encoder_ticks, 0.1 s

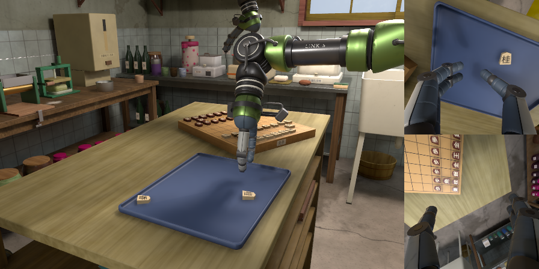R joints -1 56 31 5 -110 7, 744 -199 250, 27 0 -96, 96 -11 26, 126, tips 0 -75 146, 12 74 147, -12 74 147. L joints 5 -2 88 -34 -95 -72, 429 303 59, 6 -6 -100, -38 92 -8, 30, tips 0 24 145, 12 -23 146, -12 -23 146. Torso joints 805. Base. Camera 81 911 349, 58 -75 -31, -79 -61 -1
2035,2681,2396,2105,792,2133,126,0,-75,146,12,74,147,-12,74,147,2102,2021,3051,1657,964,1234,30,0,24,145,12,-23,146,-12,-23,146,805,0,0,2048

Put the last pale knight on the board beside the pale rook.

2035,2681,2395,2105,793,2133,126,0,-75,146,12,74,147,-12,74,147,2188,2040,3000,1664,886,1363,30,0,25,145,12,-23,146,-12,-23,146,805,0,0,2048
